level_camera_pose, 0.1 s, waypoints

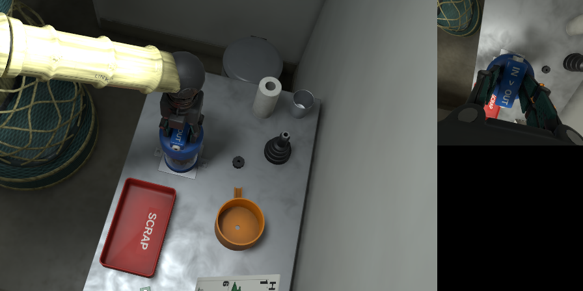R -9 1024 478, 0 100 0, 97 0 -22, 50. Base. Camera 1213, 7 92 39, 100 -7 0
R498756370500600500597500478050 B500500500

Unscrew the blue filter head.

R498756370501600501597500477004
